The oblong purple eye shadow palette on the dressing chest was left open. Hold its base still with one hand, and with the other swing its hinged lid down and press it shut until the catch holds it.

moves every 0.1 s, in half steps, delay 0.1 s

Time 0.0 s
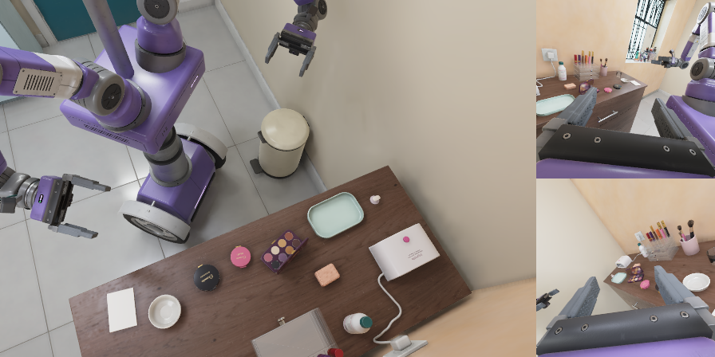C565 R422689312597507476475542412094e385616347 L525692424461507408408498539094e498634492

hold
R500504500 L500504500
R500516500e500516500 L500516500e500516500
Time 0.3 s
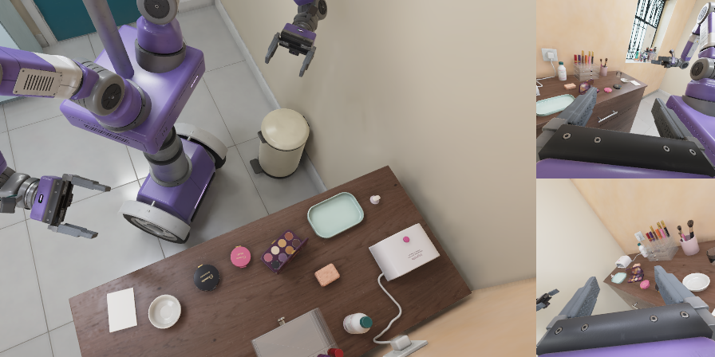C565 R422690312597507476475542412094e384616347 L525692424461507408408498539094e498634492

R500530500e501532503 L500530500e500532500
R500542500e500542500 L500544500e500542500
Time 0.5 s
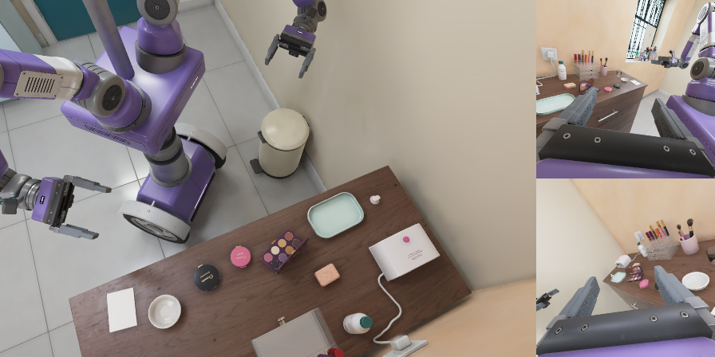C565 R422693312597507476475542412094e384620347 L525696424461507408408497539094e498637492

R502550501e497548492 L500552500e504548500
R500552500e497548492 L500550500e504548500
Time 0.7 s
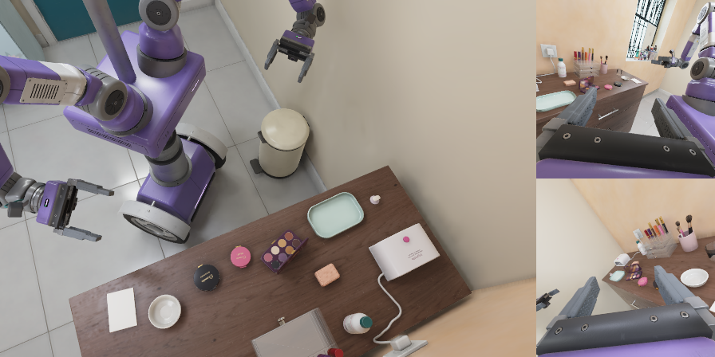C565 R422699312597507476476542412094e384625346 L525701424461507408408497539094e498643492

R500544500e498544499 L500542500e500542500
R500542500e500542500 L500542500e500542500
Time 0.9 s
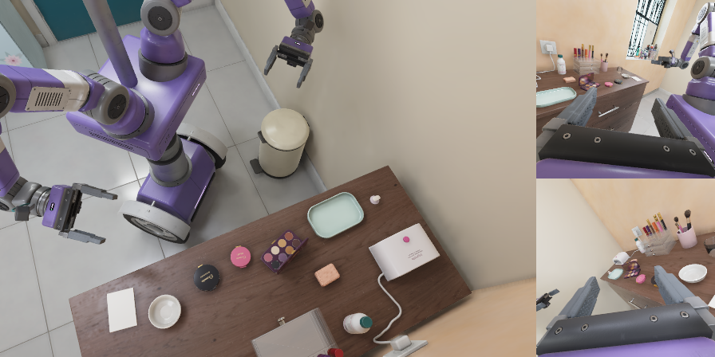C565 R422704312597507476476542412094e384630346 L525706424461507408408497539094e498647492

R500540500e502540501 L500540500e500540500
R500540500e499540502 L500540500e500540500
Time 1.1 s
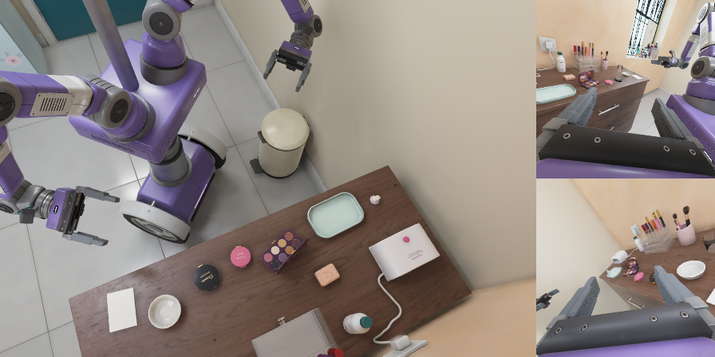C565 R422708312597507476476542412094e384634345 L525711424461507408408497539094e498652492

R500540500e499540502 L500540500e500540500
R500540500e502540501 L500540500e500540500
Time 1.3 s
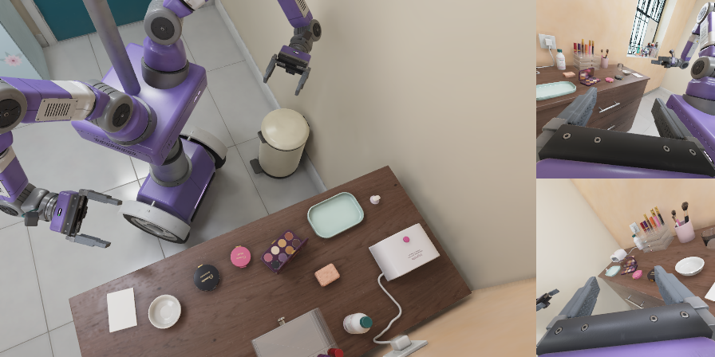C565 R422713312597507476476542412094e384639346 L525715424461507408408498539094e498656492

R500534500e505536504 L500534500e497538501
R500522500e506528511 L500524500e493528501
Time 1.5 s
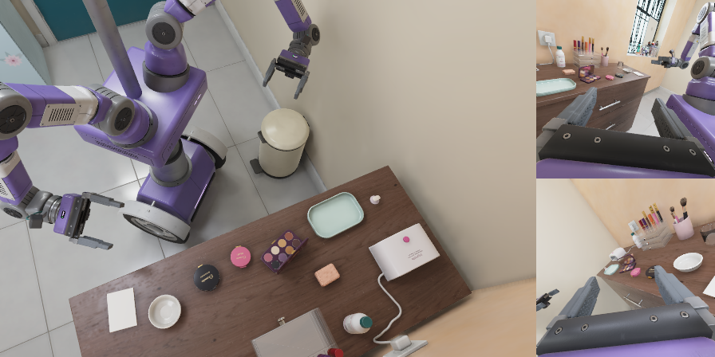C565 R422717312597507476476542412094e384643346 L525719424461507408408498539094e498661492

R500510500
hold
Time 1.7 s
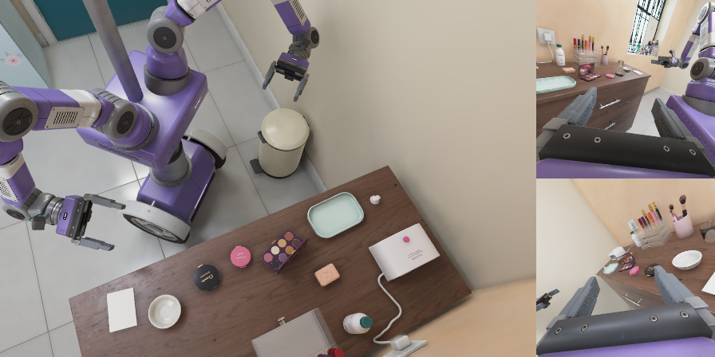C565 R422718312597507476475542412094e385645347 L525720424461507408408497539094e497662492

hold
R500502500
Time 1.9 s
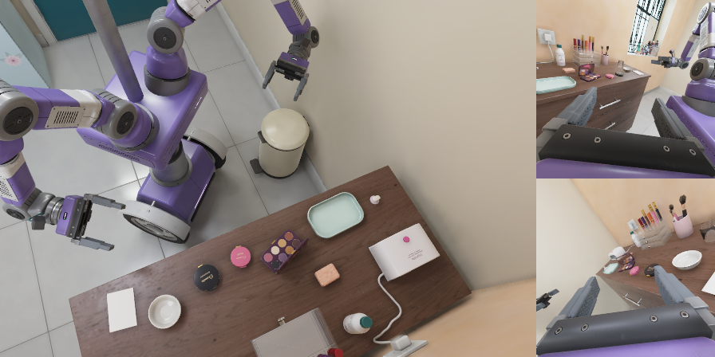C565 R422718312597507476475542412094e385644347 L525720424461507408408498539094e498662492

hold
R504500500499498502500 L501500494500498500460
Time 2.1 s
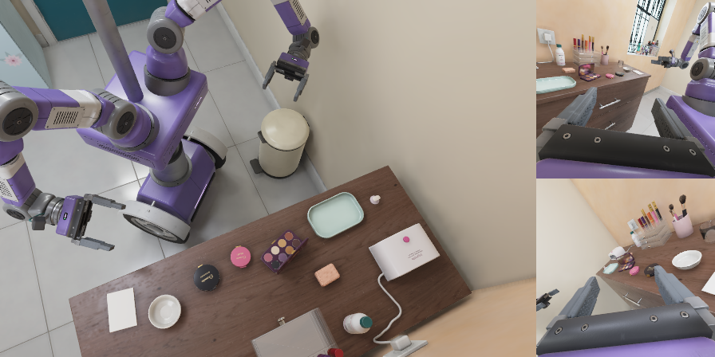C565 R422718312597507476476542412094e385644347 L525720424461507408408498539094e498662492

R525502494494492504500 L503498470504494500460
R548504487488484507500 L503498442507488499460
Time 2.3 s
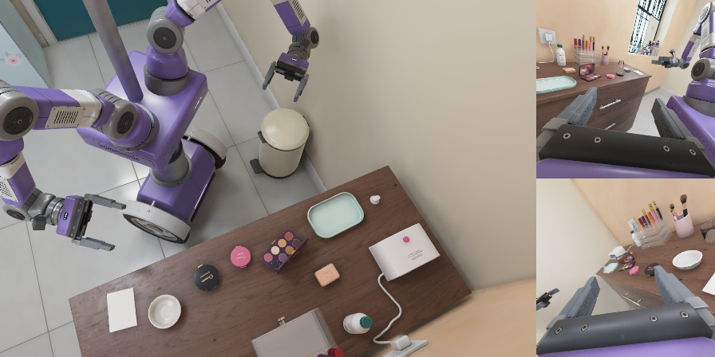C565 R424718312597508479477539411094e385644347 L525720421463508407407497537094e497661491

R572506479481478511500 L505498410511480501500
R589508476478472514500 L507496391513476500500
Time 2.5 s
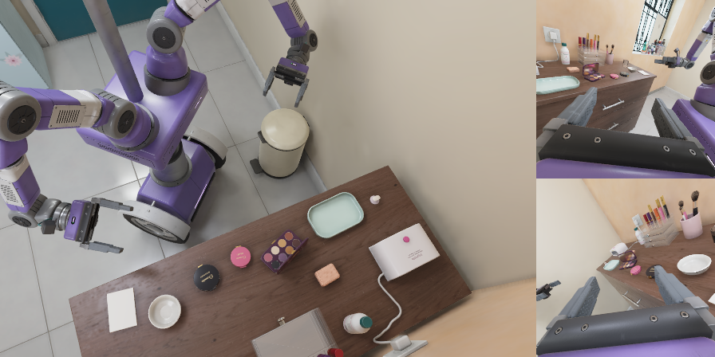C565 R432718310599510486484533407094e387644346 L526720412470511405405496530079e496659488

R596508474475470515500 L508496384515474501460
R596510474475470515500 L508498384515472501460
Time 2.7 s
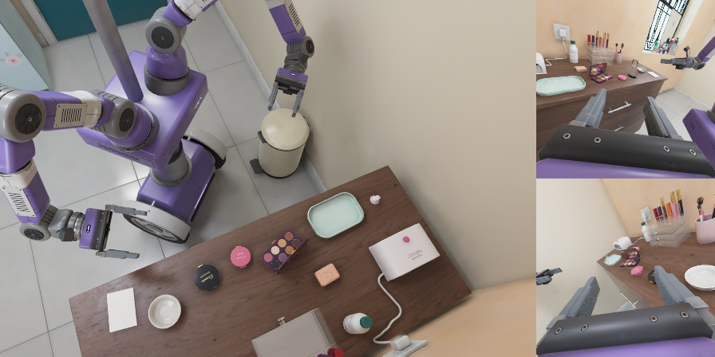C565 R442719307599515497493523403094e390645344 L526719399478517404402494521050e495656484

R593510475475470515500 L508498384515472501460
R593512475475470515500 L508498384516474499464
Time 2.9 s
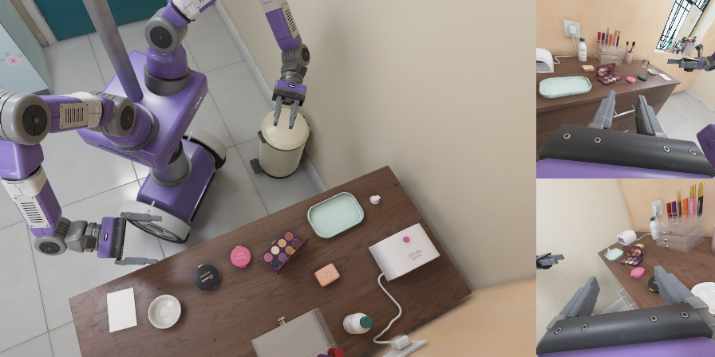C565 R453720304598521507504514401094e392646342 L527719386488522403401493511022e494654479

R593514475475470515500 L508498384516474499500
R593514475475472515500 L508500384515472501500
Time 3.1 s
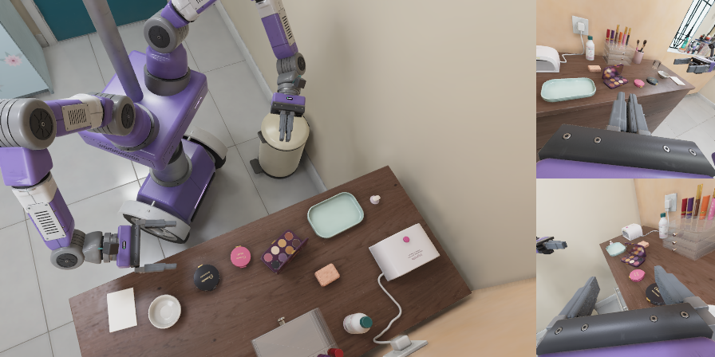C565 R463722302595527516515505401094e395648339 L528719374497528404400493501000e493653473

R593514475475472515500 L510502385513472500500
R592516475475470515500 L512502386513474500500
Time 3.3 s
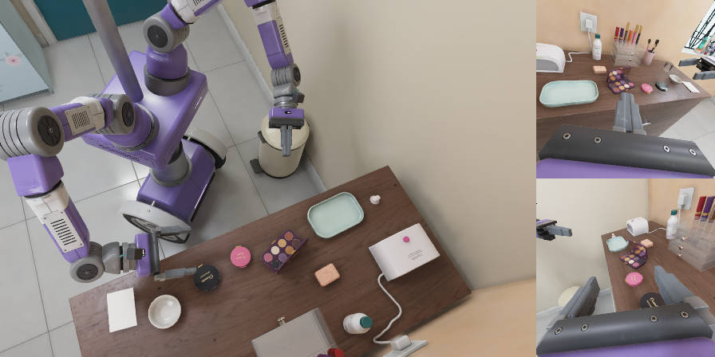C565 R473723299591534524526497403094e399651335 L529719361507532406401493491000e493654466

R592520475475470515500 L512504386515474501500
R591522476475472515500 L510506385516472499500
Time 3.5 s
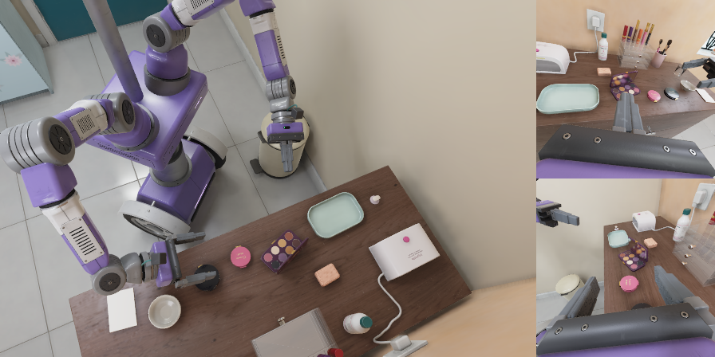C565 R483725296586541531538490408094e405655330 L530720349515538409402493481000e493655457

R592524479475472515500 L512508386516472499500
R589528480475470515500 L513512387513472500500
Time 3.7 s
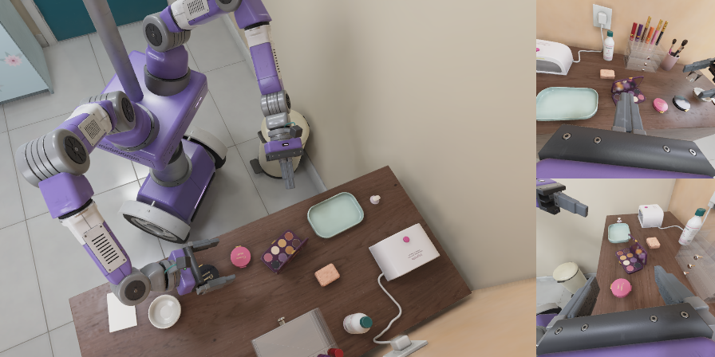C565 R493728294580549536548484414094e412660327 L531721337524543413404495471000e489656445

R588534482475470515500 L517516389513472500500
R585538485476472513500 L515520392514474498500
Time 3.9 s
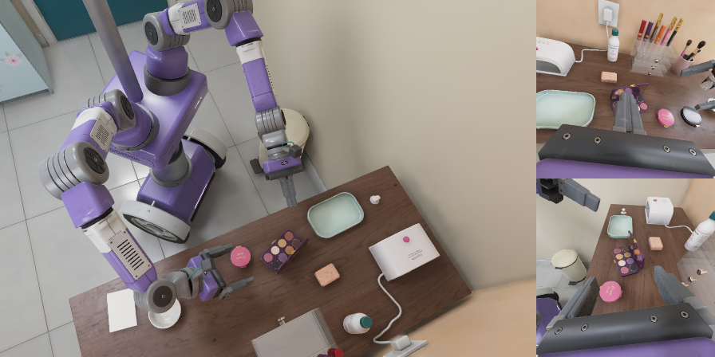C565 R503732292572557540559480422094e421667324 L533723325532548418408496461000e484659431

R573540490480478510500 L515524407512478499500
R557540496485484508500 L513526425507484499500
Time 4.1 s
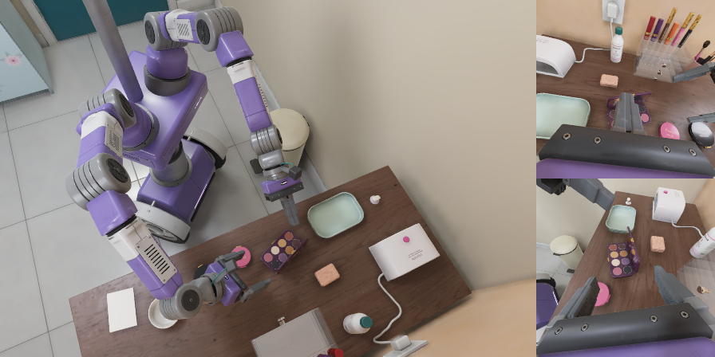C565 R511736291566563542567477430094e429674322 L534726314539552424411499454000e479666420

R539534503491492505500 L514526447
R524528505 L511524468501496498500
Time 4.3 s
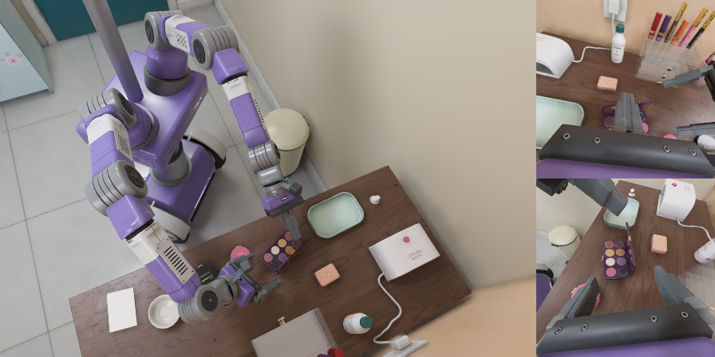C565 R516740291562566542570476433094e434679322 L536729308541553426413499451000e479673415

R510514502500500500500 L509514486
R502504501
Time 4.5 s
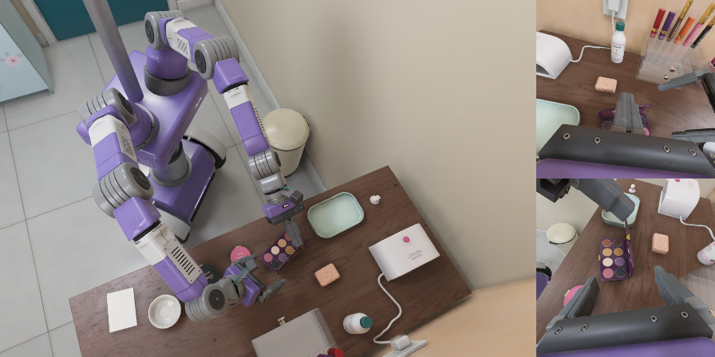C565 R518742292562566542571476433094e435680322 L536731306542553426413500450000e479676413

hold
L500500500
R502502501 L502500496
